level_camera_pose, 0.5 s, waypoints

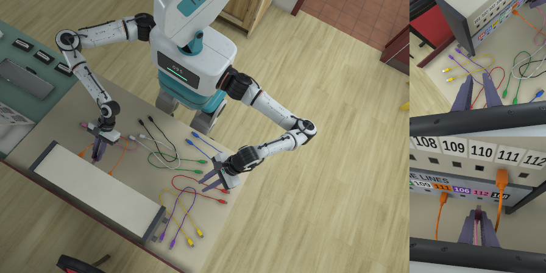R -323 1224 372, -30 79 -54, -88 0 48, 14. L 142 1068 224, -46 87 -21, -41 1 91, 24. Base. Camera 2099, 13 92 37, 99 -13 0
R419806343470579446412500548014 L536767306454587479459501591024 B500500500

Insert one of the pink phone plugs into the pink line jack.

R418806340469577444413500548000
